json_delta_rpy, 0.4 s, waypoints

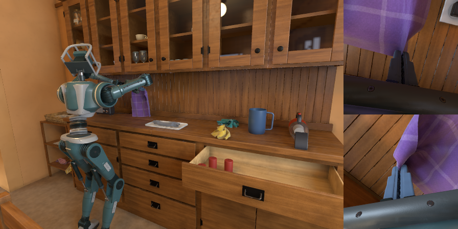R 606 -104 486, 95 -7 -31, -23 51 -83, 2. L 630 66 486, 95 -7 -31, 8 100 0, 2. Base. Camera -851 -1266 599, 85 50 -20, 50 -87 -3

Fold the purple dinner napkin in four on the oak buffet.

{"right": {"position": {"x": 0.0, "y": 0.0, "z": 0.1}, "grip": 0.03}, "left": {"position": {"x": 0.0, "y": 0.1, "z": 0.0}, "grip": 0.03}}
